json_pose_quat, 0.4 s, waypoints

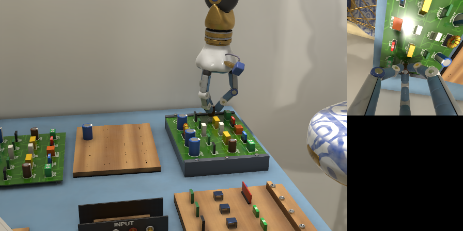R 398 -152 64, 4 0 -100, 98 -19 4, 9, tips 0 -11 146, 11 7 145, -12 7 145. Base. Camera 604 848 455, -11 -92 -38, -99 11 1
{"arm": {"position": [0.398, -0.152, 0.064], "rotation": [0.013, 0.770, 0.638, 0.015], "gripper": 0.009, "thumb": [0.000, -0.011, 0.146], "index": [0.011, 0.007, 0.145], "middle": [-0.012, 0.007, 0.145]}, "base": [0.000, 0.000, 0.000]}

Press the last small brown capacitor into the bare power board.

{"arm": {"position": [0.398, -0.152, 0.062], "rotation": [0.012, 0.770, 0.638, 0.013], "gripper": 0.000, "thumb": [0.000, 0.005, 0.136], "index": [-0.012, -0.006, 0.130], "middle": [0.009, -0.005, 0.130]}}
